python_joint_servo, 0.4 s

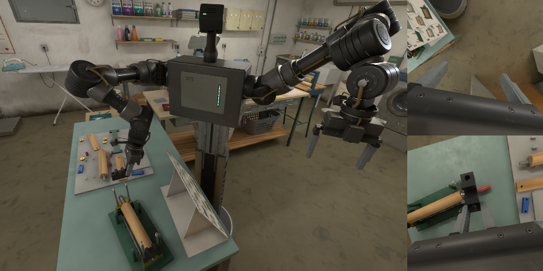R joints 101 14 -133 133 -72 -25 69, 411 -244 1045, 25 -24 -94, -68 -73 1, 23. L joints -16 136 18 105 -71 40 126, 427 485 1358, 0 0 -100, 0 100 0, 110. Torso joints 918. Base. Camera 946 292 1668, -81 -28 -52, -35 94 5
right.servo_j([1.771, 0.244, -2.317, 2.321, -1.259, -0.439, 1.202])
right.gripper.move(0.023)
left.servo_j([-0.288, 2.372, 0.310, 1.834, -1.246, 0.704, 2.202])
left.gripper.move(0.110)
torso.move(0.918)
base.move(0.000, 0.000, 0.000)

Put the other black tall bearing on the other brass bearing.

right.servo_j([1.777, 0.186, -2.263, 2.266, -1.244, -0.438, 1.020])
right.gripper.move(0.010)
left.servo_j([-0.288, 2.369, 0.311, 1.839, -1.244, 0.700, 2.207])
torso.move(0.919)
